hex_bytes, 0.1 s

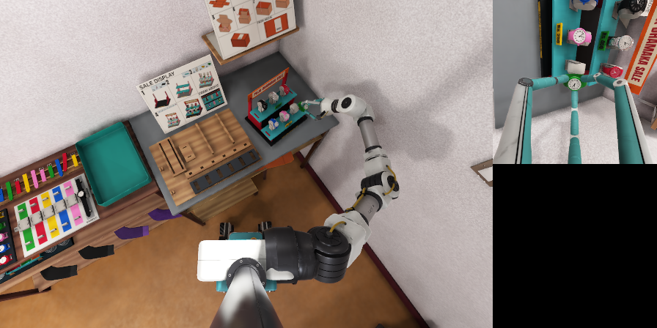R 311 1004 711, -43 75 51, -13 -61 78, 29, tips 0 -21 199, 17 10 199, -20 11 199. Base. Camera 1155, -1 93 36, 100 1 0

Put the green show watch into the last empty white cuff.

7EF80C8A07EC809831EA8800800800800800800800800800800800800
